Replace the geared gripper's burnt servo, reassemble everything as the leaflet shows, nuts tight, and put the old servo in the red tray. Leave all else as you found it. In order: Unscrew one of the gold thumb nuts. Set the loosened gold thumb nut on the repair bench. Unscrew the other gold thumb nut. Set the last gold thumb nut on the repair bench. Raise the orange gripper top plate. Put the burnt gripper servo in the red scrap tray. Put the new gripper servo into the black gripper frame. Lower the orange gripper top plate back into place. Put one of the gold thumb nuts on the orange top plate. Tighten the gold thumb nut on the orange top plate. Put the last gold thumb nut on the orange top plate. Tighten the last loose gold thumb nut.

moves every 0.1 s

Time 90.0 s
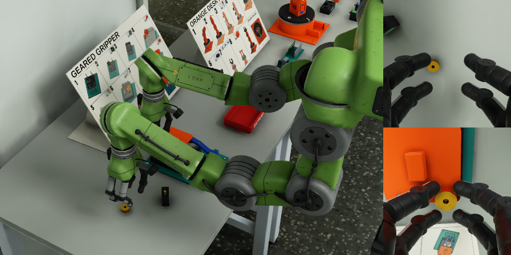C542 R474795570500600500440500420012t519486647i518514646m482514646r482486647e550744560 L460788509500600500451500413034t519525647i518475647m482476647r482525646e528748480

R502499501500560500500
R502499501500560501500
R502500500500560501500
R501501500500559500500
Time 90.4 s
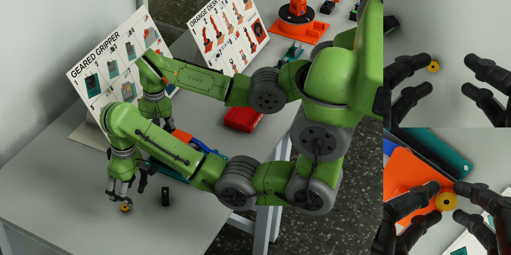C542 R474795570500600501400500497012t519486647i518514646m482514646r482486647e550745560 L460788509500600500451500413034t519525647i518475647m482476647r482525646e528748480

R501501500500559500500
R501501500500560500500
R502502500500546500500t500506500i500495500m500495500r500505500
R502500500500523501500
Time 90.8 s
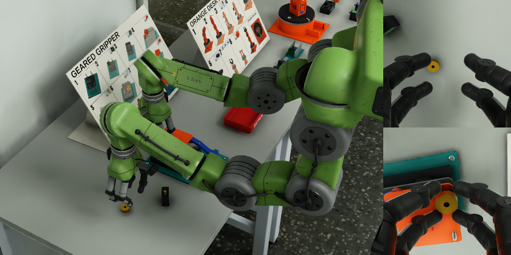C542 R474796570501600501424500565008t519489647i518513647m482512647r482487647e549745560 L459788509500600500451500413034t519525647i518475647m482476647r482525646e528748480

Rt500506500r500505500
Rt500506500i500495500m500495500r500505500
Ri500495500m500495500r500505500
Ri500495500m500499500r500501500
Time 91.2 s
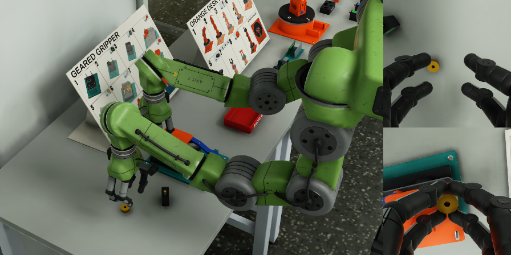C542 R474796570500600501425500566000t519494648i518508647m482508647r482491647e550746560 L460788509500600500451500413034t519525647i518475647m482476647r482525646e528748480

Rt500508495i500489494m500488494r500512494
Rt499524485i500468479m500467478r500533478
R501499500t499535473i500455460m500454460r500546460
R501498500500486500500t499537470i500452455m500452455r500547456
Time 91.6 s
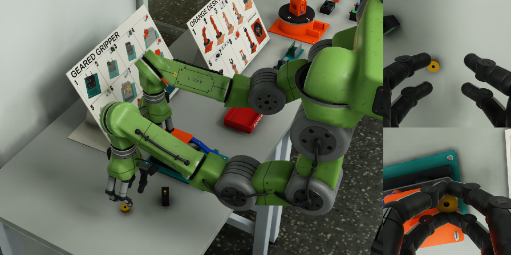C542 R474796570500600500423500564000t519497646i518506645m482505645r482496644e550746560 L459788509500600500451500413034t519525647i518475647m482476647r482525646e528748481

R501498499500463500500t500536471i500453456m500453457r500545458
R501498499500447500500t500531478i500458466m500458466r500540468
R502498499500441500500t500529479i500459468m500460469r500539470
R502498500500440500500t499533475i500456462m500457463r500542464
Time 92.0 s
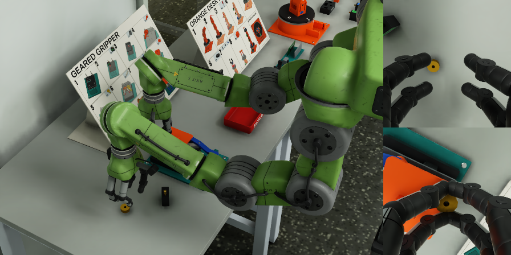C542 R474796570500600501400500492000t519497645i518506645m482504645r482498644e550745560 L460788509500600500451500413034t519525647i518475647m482476647r482525646e528748480

R501499500500439500500t499536471i500453456m500455457r500544459
R501499500500440500500t499537469i500451453m500453454r500545456
R502498500500440500500
R502499500500440500500r500544458
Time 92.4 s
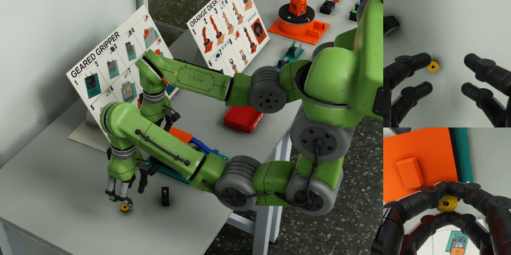C542 R474796570499600500444500417000t519497645i518506645m482504645r482498643e550744560 L460788509500600500451500413034t519525647i518475647m482476647r482525646e528748480

R501499500500440500500
R501499501500440500500
R501499501500440500500
R501499500500440500500m500452453
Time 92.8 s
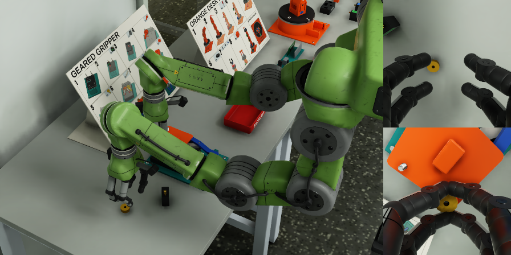C542 R474796570500600499531500405000t519498645i518506645m482505646r482498643e550743560 L460788509500600500451500413034t519525647i518475647m482476647r482525646e528748480

R501499500500441500500t499536470
R500499501500440500500
R500499500500440500500m500451452
R501498500500440501500m500451451
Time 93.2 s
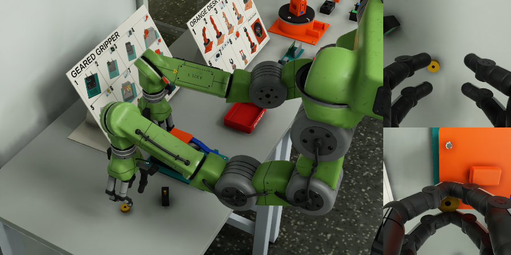C542 R474796570500600499593499465000t519499644i518505645m482506646r482498643e550741560 L460788509500600500451500413034t519525647i518475647m482476647r482525646e528748481

R502499499500440501500i500453455
R502499499500441500500
R502499499500440500500i500452454
R501499500500440500500
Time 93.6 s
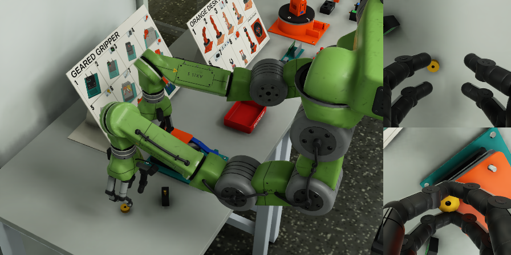C542 R474796570500600500586500551000t519499644i518506646m482506646r482498643e550739560 L459788509500600500451500413034t519525647i518475647m482476647r482525646e528748480

R502499500500440500500i500452453
R502499500500440500500
R501500501500440500500
R501500501500440500500t500531475i500451452
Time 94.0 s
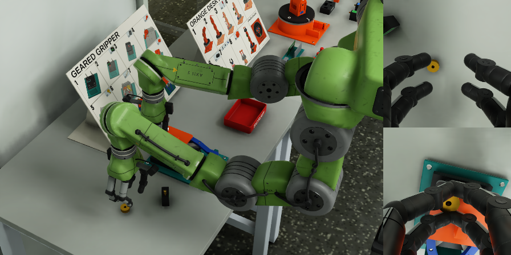C542 R474796569501600500514499599000t519503642i518507646m482506646r482498643e550736560 L460788509500600500451500413034t519525647i518475647m482476647r482525646e528748480

R501500501499441500500
R501500501499454500500t500527479i500453457m500454457r500541464
R501500501500477501500t499511492i500470479m500470479r500524484
R500500501t499491502i500496496m500497496r500498500
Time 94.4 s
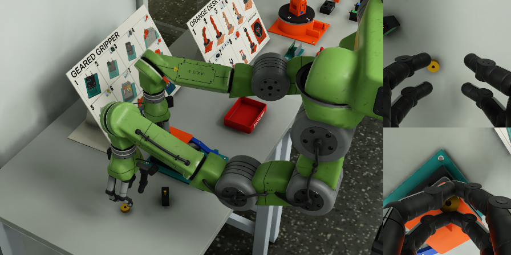C542 R474796570500600500461500592000t519502642i518508647m482507647r482498643e551734560 L460788509500600500451500413034t519525647i518475647m482476647r482525646e528748481

Rt499484505i500506500m500508500r500488504
Rt500485505i500507500m500507500r500489503
Rt500488504i500509502
Rt500496501i500504501r500495501
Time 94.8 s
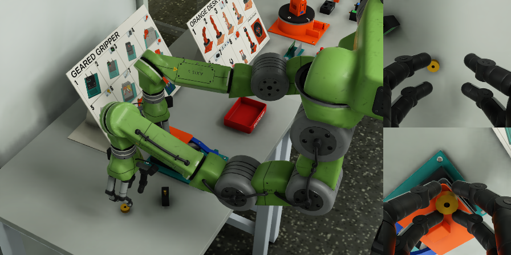C542 R474796570500600500461500592012t518486647i518514647m482513646r482487646e551734560 L459788509500600500451500413034t519525647i518475647m482476647r482525646e528748481

hold
R502497500500514500500r500499500
R502494500500537500500
R502492500500553500500
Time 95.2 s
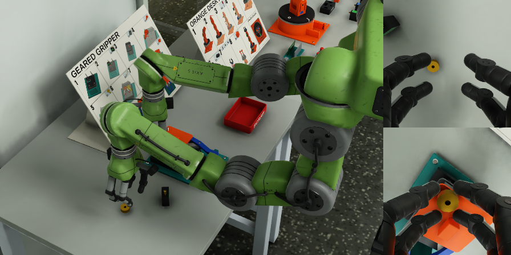C542 R474794570500600500497500600013t518485647i518514647m482514647r482486646e551734560 L460788509500600500451500413034t519525647i518475647m482476647r482525646e528748480

R502492501500558500500
R501493501500559500500t500495500i500505500m500506500r500494500
R501496502500558500500t500491500i500509500m500510500r500491500
R501498502500557500500
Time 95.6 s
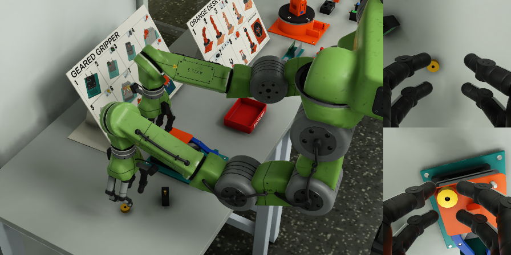C542 R474792570500600500575500567024t518479647i518519647m482520647r482480646e550736560 L459788509500600500451500413034t519525647i518475647m482476647r482525646e528748480

R502499502500556500500
R502500502500555500500
R502500502500556500500
R501499502500556500500
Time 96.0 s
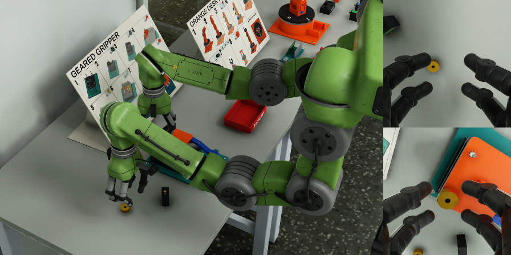C542 R474793571500600500599500489031t518477647i518523647m482524647r482477646e550739561 L460788509500600500451500413034t519525647i518475647m482476647r482525646e528748480

R501499502500556500500
R502500503500556500500
R502499503500556500500
R501499502500556500500
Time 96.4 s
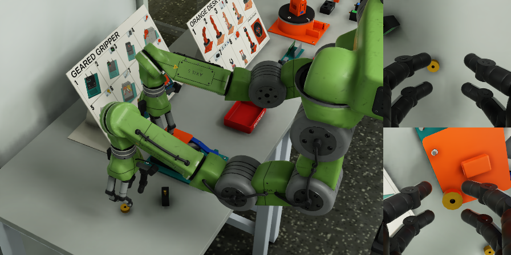C542 R474792572500600500558500419031t518477647i518523647m482524647r482477646e550741561 L459788509500600500451500413034t519525647i518475647m482476647r482525646e528748480

R501499502500556500500
R502500502500556500500
R502499502500556500500
R502499502500556500500
